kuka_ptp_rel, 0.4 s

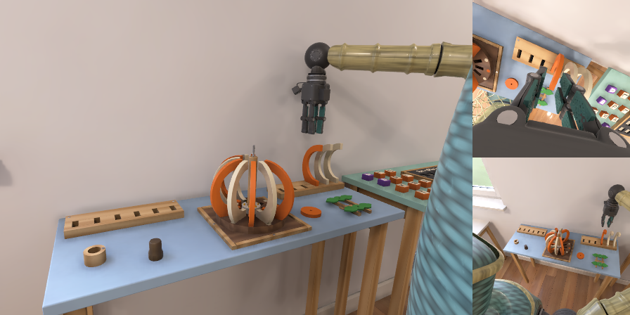R joints 121 63 65 95 -75 -93 32, 739 -467 220, -2 1 -100, -5 -100 -1, 28. Torso joints 511. Camera 106 321 348, 78 -58 -24, -59 -81 3

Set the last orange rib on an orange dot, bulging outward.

PTP_REL {A1 -1.00, A2 0.24, A3 -1.29, A4 -0.86, A5 -0.70, A6 1.82, A7 2.63}
